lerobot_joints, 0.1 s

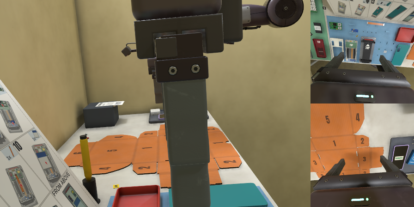R joints -5 -1 10 97 5 -91 -15, 422 -287 125, 0 -1 -100, 0 -100 1, 110. L joints 0 3 27 103 10 -104 -36, 404 420 199, 0 0 -100, 0 -100 0, 110. Torso joints 945. Base. Camera 417 638 278, 2 -98 -19, -100 0 -8
{"right_j1.pos": -5.1, "right_j2.pos": -0.8, "right_j3.pos": 9.9, "right_j4.pos": 96.6, "right_j5.pos": 4.8, "right_j6.pos": -91.3, "right_j7.pos": -14.7, "right_grip.pos": 100, "left_j1.pos": -0.2, "left_j2.pos": 2.5, "left_j3.pos": 26.6, "left_j4.pos": 102.8, "left_j5.pos": 9.9, "left_j6.pos": -103.8, "left_j7.pos": -36.2, "left_grip.pos": 100, "t1.pos": 945.0, "forward.pos": 0.0, "left.pos": 0.0, "turn_left.pos": 0.0}

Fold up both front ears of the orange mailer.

{"right_j1.pos": -5.1, "right_j2.pos": -0.9, "right_j3.pos": 9.9, "right_j4.pos": 96.6, "right_j5.pos": 4.8, "right_j6.pos": -91.3, "right_j7.pos": -14.7, "right_grip.pos": 100, "left_j1.pos": -0.2, "left_j2.pos": 2.5, "left_j3.pos": 26.6, "left_j4.pos": 102.7, "left_j5.pos": 9.9, "left_j6.pos": -103.7, "left_j7.pos": -36.2, "left_grip.pos": 100, "t1.pos": 945.0, "forward.pos": -0.1, "left.pos": -0.7, "turn_left.pos": 0.0}
